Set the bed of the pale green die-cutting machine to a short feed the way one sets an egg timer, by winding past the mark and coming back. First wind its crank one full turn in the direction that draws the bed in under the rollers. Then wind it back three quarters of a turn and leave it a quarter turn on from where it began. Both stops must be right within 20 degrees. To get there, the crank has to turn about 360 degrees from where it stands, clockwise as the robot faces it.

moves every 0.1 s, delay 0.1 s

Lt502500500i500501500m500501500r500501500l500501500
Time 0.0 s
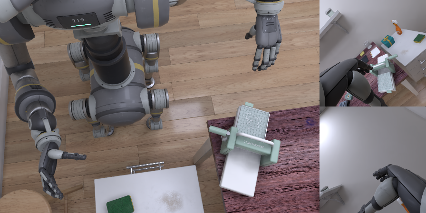C570 R445659265591484461458470414080t513490603i518589604m503590605r489590602l476588586e375703362 L563653345500600500487500599081t513510603i518411604m503411605r489410602l476412586e553666421

Lt500489501m500512501r500508501l500508504
Lt499483502i500509502m500514501r499514503l498512506
Lt498482501i500512502m499512501r497515502l497513505
Lt500486500i500512502m499514499r497515501l497513504
Li500509501m500514498r499514500l498513503
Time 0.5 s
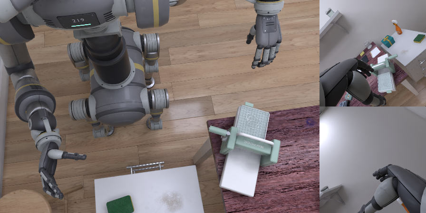C570 R445659265591484461458470414080t513490603i518589604m503590605r489590602l476588586e375703362 L563653345500600500487500599054t512491605i518423606m503427606r487427604l474427592e553666421

Li500507500m501514497r501514499l499513502
Lm501513497r502514498l501513501
Li500504500m501513496r502513497l503512500
Li500504499m501512495r502513496l504511499
Lm500512494r501513495l505511498
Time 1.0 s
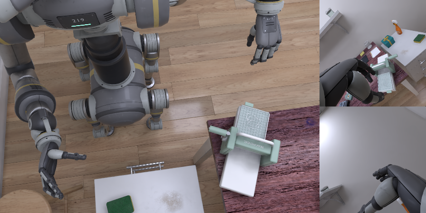C570 R445659265591484461458470414080t513490603i518589604m503590605r489590602l476588586e375703362 L563653345500600500487500599035t513487605i518432607m504448601r489448601l475447594e553666421

Li500503499m500511493r501512494l505511497
Lm500511493r501512494l504511496
Lm500510492r502511493l504511496
L500503498498501500500m500509492r502510492l504510495
L499507495495503500500m500508491r502510492l504509494
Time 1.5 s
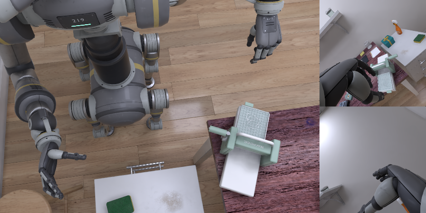C570 R445659265591484461458470414080t513490603i518589604m503590605r489590602l476588586e375703362 L563653345500600499487501599025t513487605i518434606m504465589r491467591l482464588e553666421

L497513491490506500500m500508491r501509491l504508494
L496519486486509499500m501507491r501508491l503506495
L493527481481511497500m501506490r501507490l503505495
L489534475476511496500m500505490r501506490
L483537470473510493500m500503492r501504492l502502497
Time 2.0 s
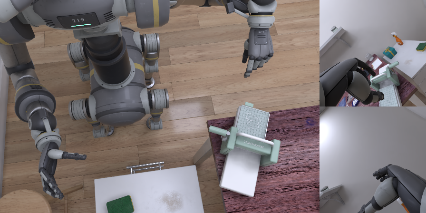C570 R445659265591484461458470414080t513490603i518589604m503590605r489590602l476588586e375703362 L560666335501595469505531595020t513487605i518434606m505476574r493479577l485474580e534684419

L478538467472507490500m500501494r500502493l502501497
L472537466473503489500m500499495r500501495l502500497e416533479
L467534465476499488500m500499496r500500495l502500497e423514494
L468529469480496488500m500498496r500500495l502500497e441498507
L472522475485494489500m500498496l502500497e457493510
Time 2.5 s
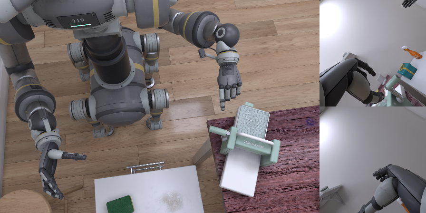C570 R445659265591484461458470414080t513490603i518589604m503590605r489590602l476588586e375703362 L545684315516568429519569570020t513487605i518434606m505476566r494480569l485476575e494698413

L478515481490494492500r500499496l502500496e472493508
L483510486494495494500m500498497r500499496l502500496e485494507
L490506492497497497500m500498497r500499496l502500496e494496505
L496502497499499499500m500498497r499499496l502500496e498498503
Lm500498497r499499496l502500496
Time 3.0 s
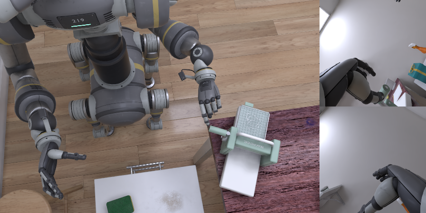C570 R445659265591484461458470414080t513490603i518589604m503590605r489590602l476588586e375703362 L538688308528558424520574564021t513487605i518434606m505472560r494479562l485477569e486695416

Lm500498497r499498497l502500496
Lm500498497r500498497l502500496
L501502498502500499500m500497497r500498497l502500496
L503504495505500498500m500497497r500498497l502500496e512502500
L504507492509500498500m500497498r499498497l502499496e520503499
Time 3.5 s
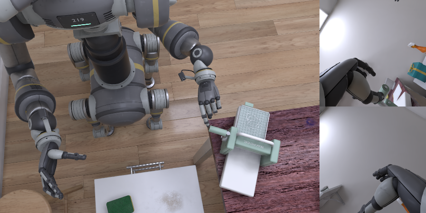C570 R445659265591484461458470414080t513490603i518589604m503590605r489590602l476588586e375703362 L538689307529560426522571567023t513487605i518434606m505468555r493476557l485477563e488695416

L506509491511500497500m500498498r499498497l501499496e523505495
L507510490511500497500r499498497l501499496e522506492
L507511488509500497500r499497497l501499496e522505492
L506511489506500498500l501499496e519503494
L505510491r500497498l501499496e515501497
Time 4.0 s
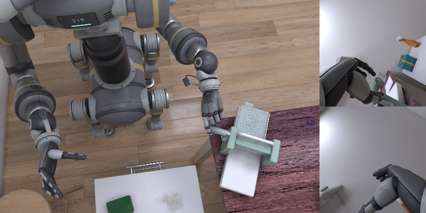C570 R445659265591484461458470414080t513490603i518589604m503590605r489590602l476588586e375703362 L542695302532571437525558578024t513487605i518434606m505466554r492472552l485476557e500698413

L503508493r500497498l501499497e512500500
L502505496l501498497e510499502
L502503498r499498499l500498497e506499501
L501501499l500498497e503499500
Ll500498497
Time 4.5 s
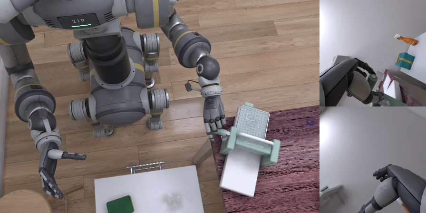C570 R445659265591484461458470414080t513490603i518589604m503590605r489590602l476588586e375703362 L543698299532571437525557578024t513487605i518434606m505466554r492468549l484474553e504698413

Ll500498497
Lt500497500l500498497
Lt500484500i500508501l500498497
Li501507501l500498497
Li500508500l500498497
Li500509499l500498498
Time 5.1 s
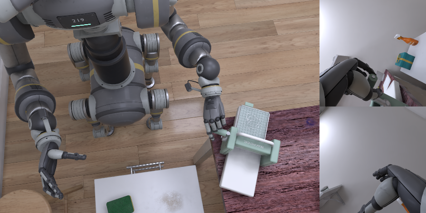C570 R445659265591484461458470414080t513490603i518589604m503590605r489590602l476588586e375703362 L543698299532571437525557578008t513474605i518441606m505466554r491468549l483470548e504698413

hold
Ll500499499
hold
hold
hold
L499500496e502501497
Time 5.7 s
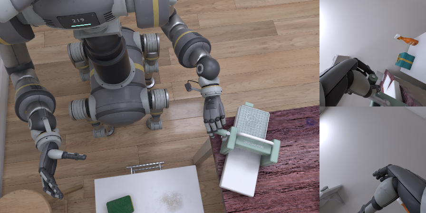C570 R445659265591484461458470414080t513490603i518589604m503590605r489590602l476588586e375703362 L543698299532571437525557578001t513471605i518449605m505466554r491468549l482469546e504698413

L497500492501500500500e504503494
L495502486502500499500e506505489
L494505481504500499500t499498499e508507484
L493511479507500498500t499497498e511507480
L493518479511500496500t500495498e515506479
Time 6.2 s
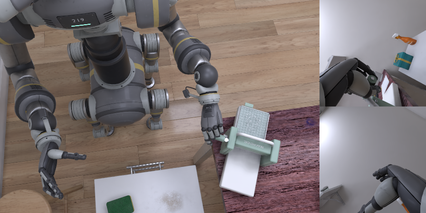C570 R445659265591484461458470414080t513490603i518589604m503590605r489590602l476588586e375703362 L540700292534574442526552581002t512472604i518449605m505466553r491468549l482469546e508700406

L494525482514500495500t500495498e518504481
L497528488516500495500t501496500m500500501e521502484
L499529496517500495500t502498501e520500488
L501530502518500495500t502501502e513500490
L503529508517500495500t502503502m500501501
